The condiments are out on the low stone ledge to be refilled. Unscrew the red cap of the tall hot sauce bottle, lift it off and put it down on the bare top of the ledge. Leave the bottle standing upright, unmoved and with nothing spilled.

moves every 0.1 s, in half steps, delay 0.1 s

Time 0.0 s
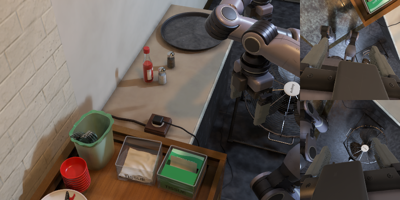C544 R589712560500600501460499592094e546661501 L553678428500600500461500592094e609639384

hold
R492504506504492495500
R481512515512482489500
R459524533527462474500
R435534552544442459500
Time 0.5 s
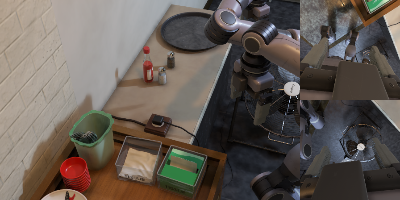C544 R585715563508599511448495585094e544667495 L553678428500600500461500592094e609639384

R420542563553430447500
R415542563558430442500
R415538563556430439500
R415536561553432434500
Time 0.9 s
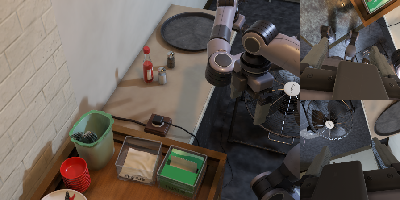C544 R567723576529578556412499547094e546696475 L553678428500600500461500592094e609639384

R414534559553436429500
R412534556551438426500
R413532550550440424500
R418528546550440424500
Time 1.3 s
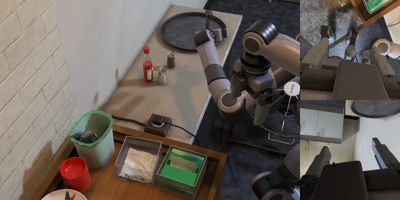C544 R550730587526535590408538512094e558726471 L553678428500600500461500592094e609639384

R419526536550440424500
R424524527552440423500
R425524517551440421500
R429526510549440422500
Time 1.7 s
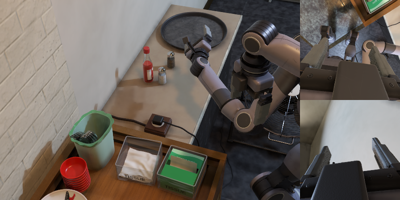C544 R534736593493494600440580501094e577749478 L553678428500600500461500592094e609639384

R432526504548442420500
R434526499548442420500
R435528496547444418500
R436528495549446418500
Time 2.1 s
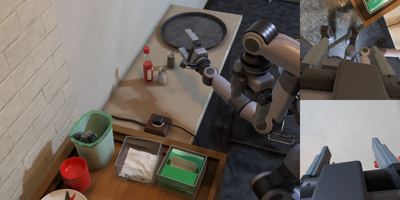C544 R520742593447480582490598518094e597761493 L553678428500600500461500592094e609639384

R439530496551448417500
R442532492551448417500
R445532490551450417500
R448534491551450417500
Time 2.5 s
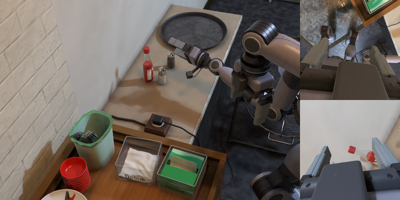C544 R509750592414498552532577555094e608762515 L553678428500600500461500592094e609639384

R451536492552452414500
R455536492552454414500
R460536492548458420500e482448602
R467534493541464428500
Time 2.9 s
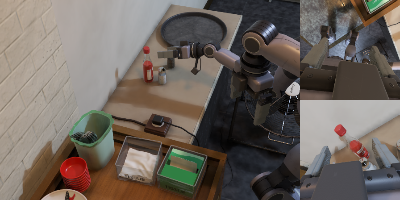C544 R500757590412538529540527588094e609753539 L553678428500600500461500592094e609640384

R476528492532472445500
R485518497521482462500
R493510499509490479500
hold
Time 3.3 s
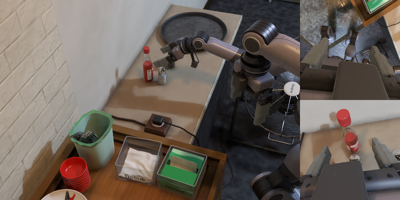C544 R496762590423558525531500595094e604745549 L553678428500600500461500592094e609640384

R499500498
hold
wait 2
R496510502
R488522504500500500476
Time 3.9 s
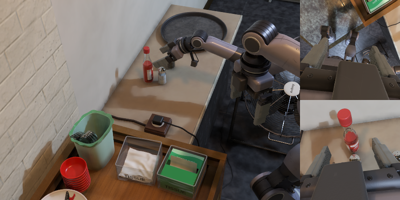C544 R496762590423559524530500595094e603745549 L553678428500600500461500592094e609640384

R477536508
R465544511
R457548513
R456544514
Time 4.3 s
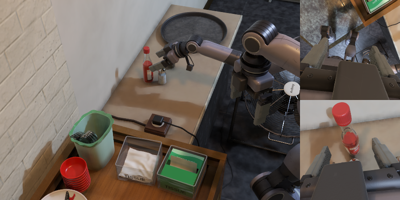C544 R489771592423559524530500595076e597744548 L553678428500600500461500592094e609640384

R456538512
R463530511
R472520508
R483512507
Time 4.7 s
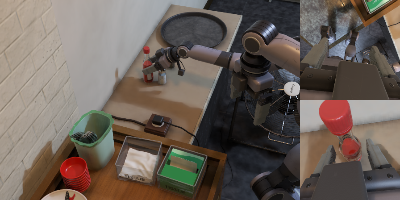C544 R482778594423559525530500595070e588741547 L553678428500600500461500592094e609640384

hold
R498502501
hold
R500500500500500500460
R500500500500500500460
R500500500500500500460
